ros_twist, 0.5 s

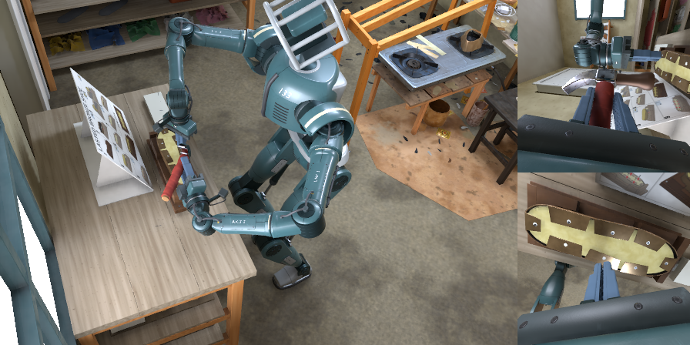R 435 -58 136, -1 0 -100, 50 -86 0, 2. L 483 126 250, -3 -99 17, 21 -17 -96, 29. Base. Camera 763 1140 1476, -30 -57 -77, -91 40 7

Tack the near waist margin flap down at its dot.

right_twist: {linear: {x: 0.000, y: -0.002, z: -0.009}, angular: {x: -0.01, y: -0.01, z: 0.00}}
right_gripper: {position: 0.000}
left_twist: {linear: {x: 0.000, y: 0.000, z: 0.000}, angular: {x: 0.00, y: 0.00, z: 0.00}}
left_gripper: {position: 0.000}
cmd_vel: {linear: {x: 0.000, y: 0.000}, angular: {z: 0.000}}
